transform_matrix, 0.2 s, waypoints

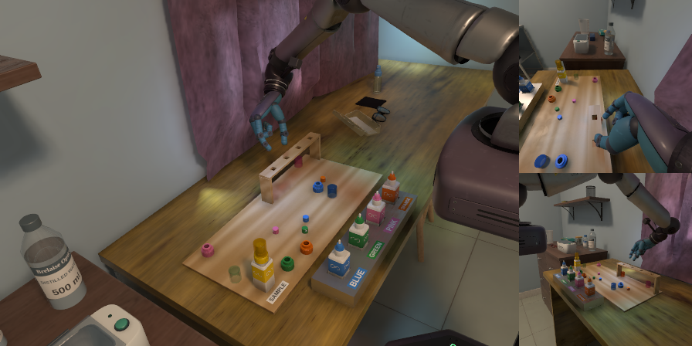R 584 -53 140, -48 21 -85, 41 91 -1, 19, tips 15 23 125, 15 70 126, 6 44 74, -10 40 66, -21 39 59. Base. Camera 44 683 635, 53 -65 -54, -81 -58 -9
matrix: -0.771 0.414 -0.484 0.584 0.355 0.910 0.212 -0.053 0.529 -0.008 -0.849 0.140; gripper: 0.019; thumb: 0.015 0.023 0.125; index: 0.015 0.070 0.126; middle: 0.006 0.044 0.074; ring: -0.010 0.040 0.066; little: -0.021 0.039 0.059
base: 0.000 0.000 0.000

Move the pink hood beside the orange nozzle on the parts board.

matrix: -0.768 0.419 -0.485 0.584 0.357 0.908 0.219 -0.055 0.532 -0.005 -0.847 0.140; gripper: 0.020; middle: 0.006 0.043 0.074; little: -0.022 0.040 0.059
base: 0.024 -0.096 -0.001
